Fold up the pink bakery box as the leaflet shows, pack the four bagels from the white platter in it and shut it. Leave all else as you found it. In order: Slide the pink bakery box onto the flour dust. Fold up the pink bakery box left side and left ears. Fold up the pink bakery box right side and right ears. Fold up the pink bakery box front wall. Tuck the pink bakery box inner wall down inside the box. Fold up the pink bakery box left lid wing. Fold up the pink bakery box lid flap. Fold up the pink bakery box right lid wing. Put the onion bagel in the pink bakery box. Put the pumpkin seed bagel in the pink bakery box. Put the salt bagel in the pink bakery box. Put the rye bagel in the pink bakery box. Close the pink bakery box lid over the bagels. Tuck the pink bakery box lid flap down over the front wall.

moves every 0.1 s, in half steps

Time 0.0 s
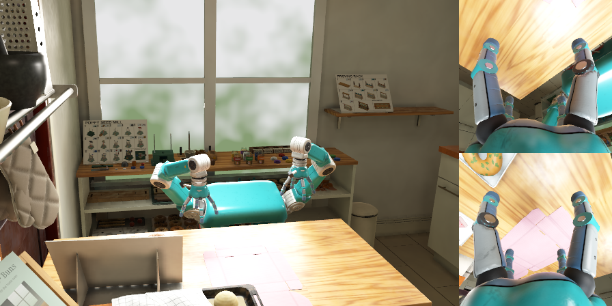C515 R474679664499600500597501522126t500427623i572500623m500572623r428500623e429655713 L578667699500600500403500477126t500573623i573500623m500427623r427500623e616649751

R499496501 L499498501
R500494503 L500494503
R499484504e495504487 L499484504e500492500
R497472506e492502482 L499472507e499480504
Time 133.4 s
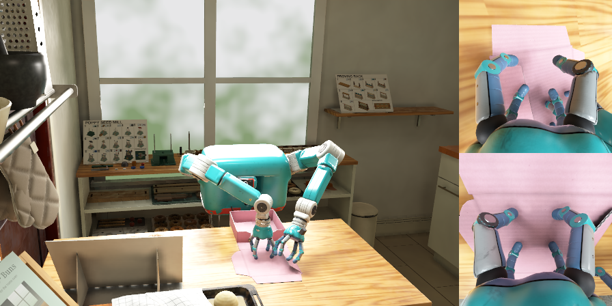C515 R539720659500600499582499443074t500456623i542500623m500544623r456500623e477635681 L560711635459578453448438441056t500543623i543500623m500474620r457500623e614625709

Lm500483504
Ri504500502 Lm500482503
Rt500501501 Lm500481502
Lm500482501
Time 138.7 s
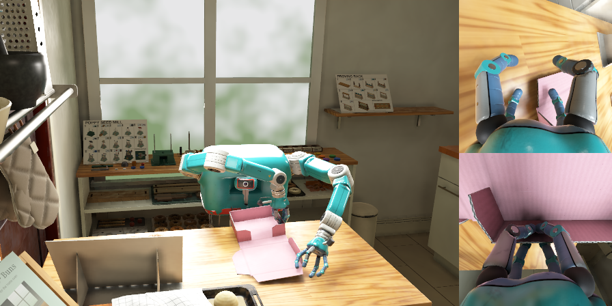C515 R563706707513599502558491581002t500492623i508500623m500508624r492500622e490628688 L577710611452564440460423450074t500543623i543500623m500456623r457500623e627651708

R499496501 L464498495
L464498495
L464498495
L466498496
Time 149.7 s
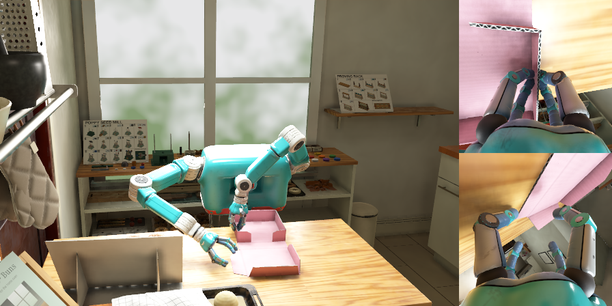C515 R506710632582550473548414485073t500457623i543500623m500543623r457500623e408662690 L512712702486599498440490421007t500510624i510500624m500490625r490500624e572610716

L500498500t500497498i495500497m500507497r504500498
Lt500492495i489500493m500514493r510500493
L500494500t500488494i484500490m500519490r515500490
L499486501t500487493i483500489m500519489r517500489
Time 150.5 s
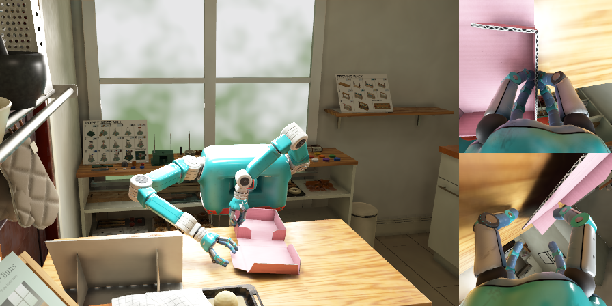C515 R508710632582550473548414485073t500457623i543500623m500543623r457500623e409662690 L512707702486599498440490421003t500508623i508500623m500492624r492500623e574608717

R544500508
R549500509e534484477
R539500508e532486480 L500496503
R519498503e518492489
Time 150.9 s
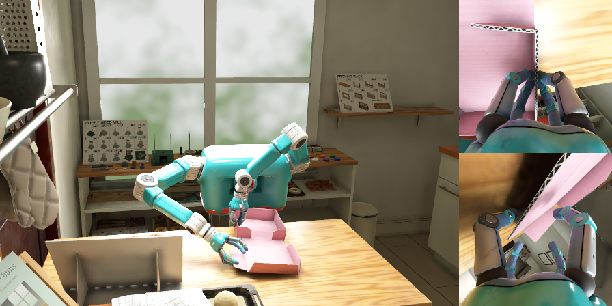C515 R517711634582550474548414485073t500457623i543500623m500543623r457500623e415659686 L512707702486599498440490421003t500508623i508500623m500492624r492500623e574608717

R504496501e506500497
Re500502500
hold
L500502500t500494497i491500495m500510495r509500495
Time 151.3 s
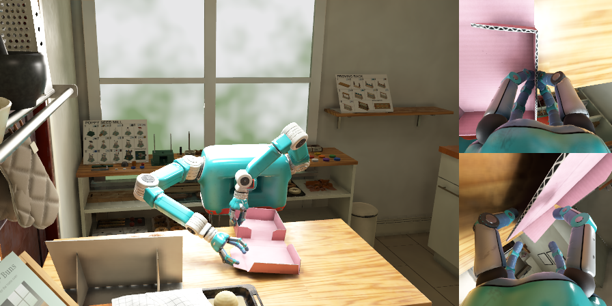C515 R517711633582550473548414485073t500457623i543500623m500543623r457500623e416659686 L512707702486599498440490421003t500508623i508500623m500492624r492500623e574607717

L500512500t500499500i499500500m500501500r501500500
L500514503t500501500i501500500m500499500r499500500
L500508503t500503500i502500500m500498500r498500500
L500498503t500504499i503500499m500497499r497500499
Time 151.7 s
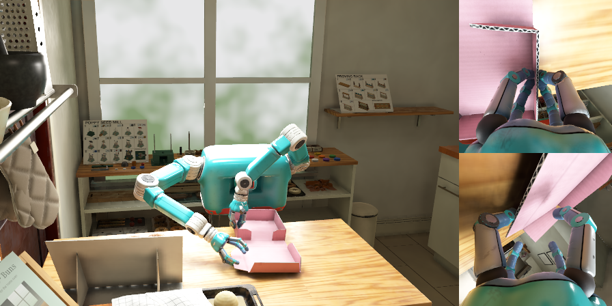C515 R517711633582550473548414485073t500457624i543500623m500543623r457500623e416659686 L512709702486599498440490421007t500511623i510500623m500490624r490500623e573609716

L499488501t500507499i507500499m500492499r493500499
Rt500500499 L499470501t500516499i517500499m500482498r483500499
L499448501t500521500i523500500m500476499r476500500
L517442491500502497500t500525501i527500501m500473500r473500501
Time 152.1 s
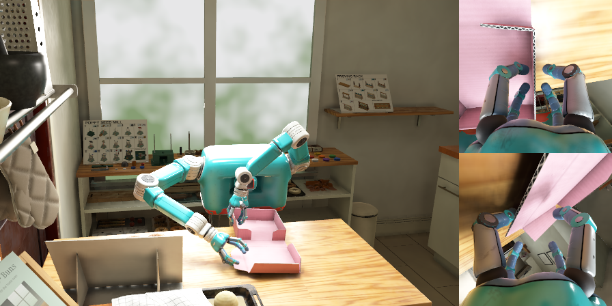C515 R517711633582550473548414485073t500457623i543500623m500543623r457500623e416659686 L512703702486599498440490421034t500524623i523500623m500477622r477500622e575606718

L548456468500500494500t500519501i521500501m500480501r480500501
L576476450501500493500t500511500i513500500r488500500
L591492439501500490500
Rt500501501 L595502435502500489500
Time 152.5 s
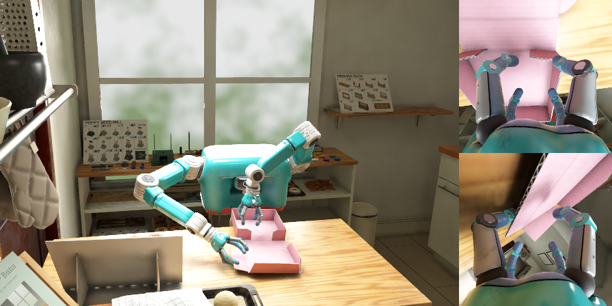C515 R517711633582550473548414485073t500456623i543500623m500543623r457500623e416659686 L529698690492600499439494421072t500543623i543500623m500458623r458500623e588605716

L595504435502500489500
L587512431501500490500
L572528424500500492500
L551546417501500493500
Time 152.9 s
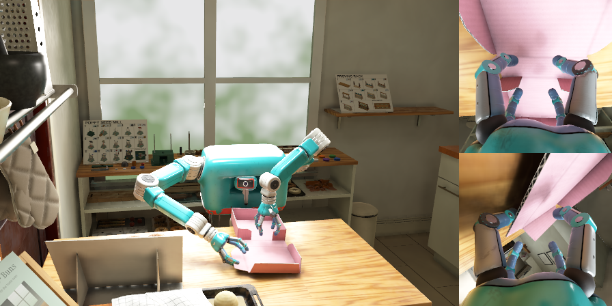C515 R517711633582550473548414485073t500457624i543500623m500543623r457500623e416659686 L546703674499600500439499421072t500543623i543500623m500457623r457500623e598612712

L530564416
L512566433
L504552466
L501536493e490522491
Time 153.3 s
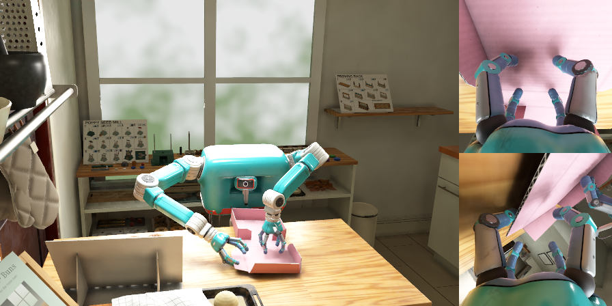C515 R517711633582550473548414485073t500457624i543500623m500543623r457500623e416659686 L549716662500600500439501421072t500543623i543500623m500457623r457500623e596626705

L499534501e488514495
Rt500500499 L499526501e493516493
L500516503t500501500e500510497
Rt500504499 L500512503
hold
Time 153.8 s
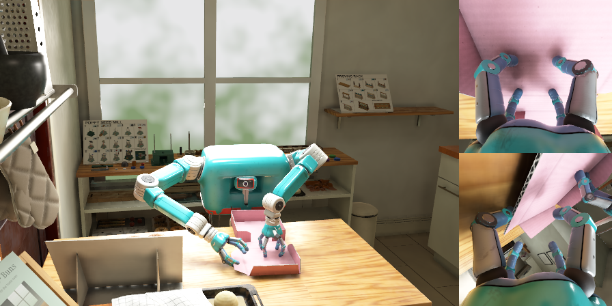C515 R517711634582550473548413485077t500453623i543500623m500543623r457500623e416659686 L548719662500600500439500421072t500542623i543500623m500457623r457500623e594628704

R500494500500500500500t500506499
Lt500502501m500499500r499500501
Rt500507499 L500514503i500500501
Rt500508500 L500518503
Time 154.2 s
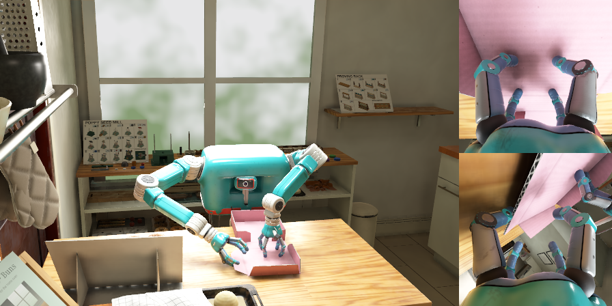C515 R517711634583550473548413485076t500454623i543500623m500543623r457500623e416660686 L548719662500600500438500421072t500542623i543500623m500457623r457500623e594628704

R500494497 L500520503
R502490489502498504500t500509500 Lt500503500
R511482485505500510500t500509499 Lr499500502
R519472491505504515500t500510499e537424483 Lm500499501
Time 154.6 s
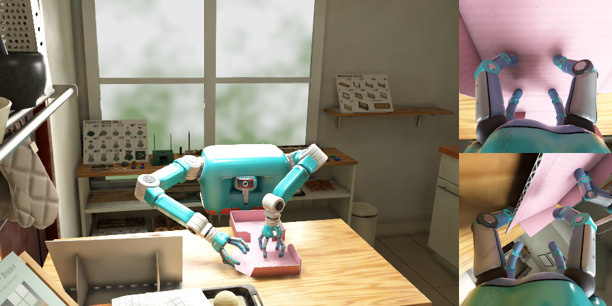C515 R517711632582552475549414485076t500454623i543500623m500543623r457500623e418658684 L548719662500600500439500421074t500544623i544500623m500457622r457500622e594628704

R528468496505510518500 Lt500501500i499500501
R535472500507512520500t500511499 Lt500499500
R540478504508512518500 Lr497500502
R543486504508512515500t500512498 Lt500498500i498500501m500500501
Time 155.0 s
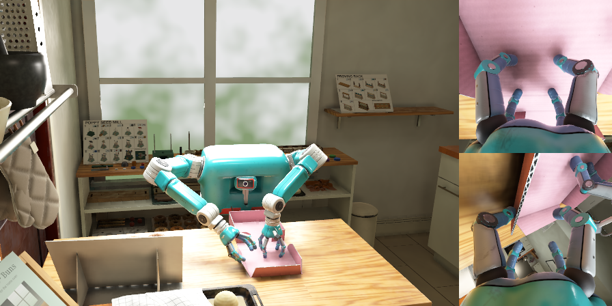C515 R524706631571564471560423476075t500454623i543500623m500543623r457500623e431637681 L548719661500600500439500421075t500544623i544500623m500456623r459500623e594628704

R544494505508514515500
R544502505506514514500t500512498 Lr496500502
R543508504508514512500
R540518504508512512500 Lr495500502
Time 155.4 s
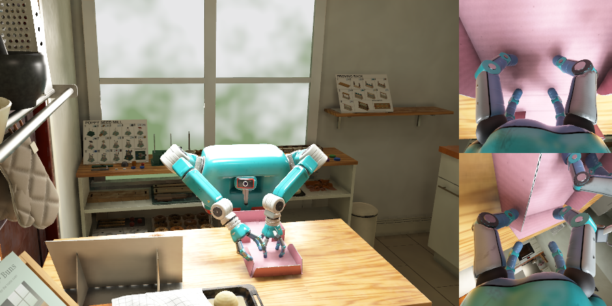C515 R531706631561573467565431467071t500459622i543500623m500543623r457500623e450625681 L549719661500600500439500421074t500543623i544500624m500456623r459500623e594628704

R533526503508510510500 Li497500500r494500501
R521528503507506507500t500504500
R511530502506502505500t500501501 Lm500501501r493500501
R510530501504500504500t500498501
